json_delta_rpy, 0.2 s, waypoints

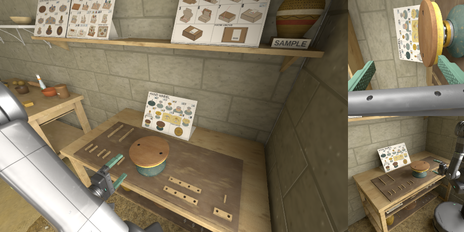R 365 -57 213, 54 -84 -5, -3 4 -100, 110. Base. Camera -102 -38 731, 72 -44 -53, -52 -85 0

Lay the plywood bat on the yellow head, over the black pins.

{"done": true}
